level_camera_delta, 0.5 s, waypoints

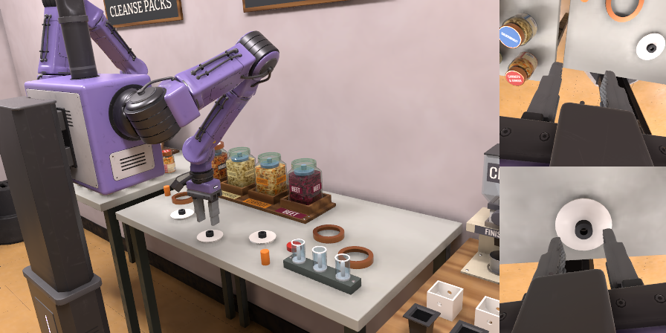R -173 539 1216, 1 100 0, 79 0 -61, 46. L -409 331 1560, 0 100 0, 71 0 -70, 46. Base. Camera 593, -3 30 95, 100 9 0

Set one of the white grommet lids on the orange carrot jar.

R500540498500500500500 L501500499 B500500500
